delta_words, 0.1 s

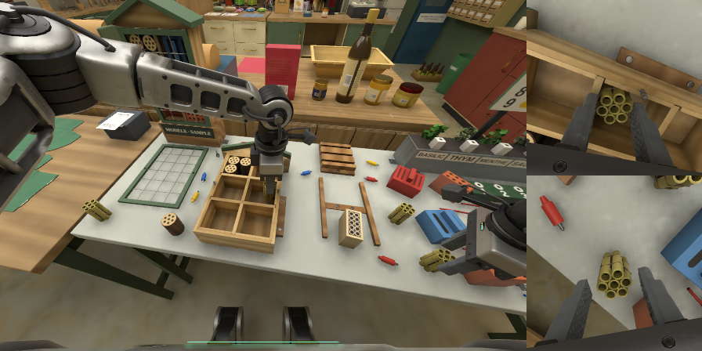R 382 380 113, 0 100 0, 63 0 78, 50. L 17 362 293, 0 100 -1, 0 -1 -100, 35. Base. Head 0 49. Camera 443, 0 75 66, 100 0 0

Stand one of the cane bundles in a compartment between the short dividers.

R right 0 ccw 1 close 20 L open 10 B500500500 E500500
